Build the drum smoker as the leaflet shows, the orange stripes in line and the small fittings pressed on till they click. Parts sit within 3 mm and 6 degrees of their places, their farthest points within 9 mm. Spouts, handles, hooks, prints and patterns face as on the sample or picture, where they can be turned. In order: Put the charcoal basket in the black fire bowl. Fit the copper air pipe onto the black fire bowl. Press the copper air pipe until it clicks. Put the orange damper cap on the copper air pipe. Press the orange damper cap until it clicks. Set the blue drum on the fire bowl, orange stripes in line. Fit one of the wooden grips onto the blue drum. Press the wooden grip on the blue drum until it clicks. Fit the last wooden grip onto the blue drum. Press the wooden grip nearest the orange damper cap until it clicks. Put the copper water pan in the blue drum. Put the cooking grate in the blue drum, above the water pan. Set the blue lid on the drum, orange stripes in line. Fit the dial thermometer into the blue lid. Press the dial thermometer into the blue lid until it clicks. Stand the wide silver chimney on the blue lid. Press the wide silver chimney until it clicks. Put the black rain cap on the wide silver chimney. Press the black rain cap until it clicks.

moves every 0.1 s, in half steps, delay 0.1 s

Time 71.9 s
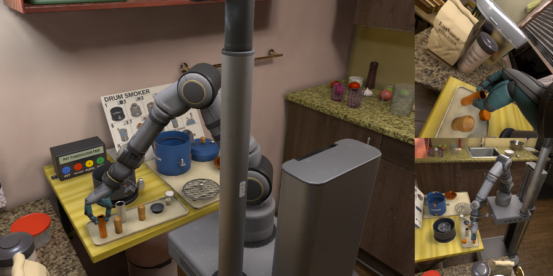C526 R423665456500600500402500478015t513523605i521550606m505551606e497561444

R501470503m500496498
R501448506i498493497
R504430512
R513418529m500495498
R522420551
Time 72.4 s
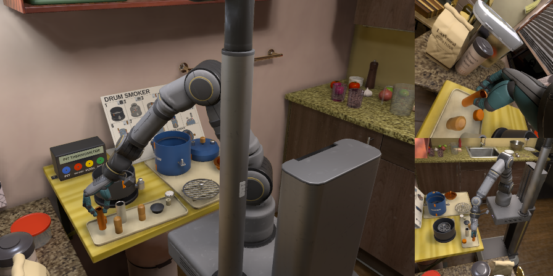C526 R423654457500600500402500478014t512524605i521550606m505552606e505557442

R531432576
R536446593t502511497i498493498
R542462603m500495498
R543472609t502512497
R543478609i499492498m500494498
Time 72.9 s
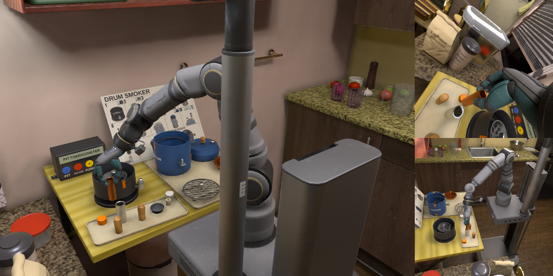C526 R430641473500600500402500478014t512524605i520550606m505552605e511555444

R543480609
R542486606t502513497i498491497
R543492602
R535506588t502513496i498492497
R528520569
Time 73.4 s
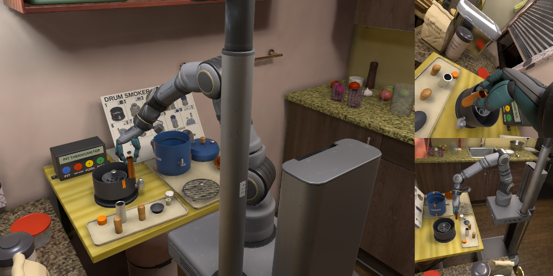C526 R440637501500600500402500478014t512524605i520549606m505551605e507558453

R516534543e472518523
R508540521
R504530505
hold
hold
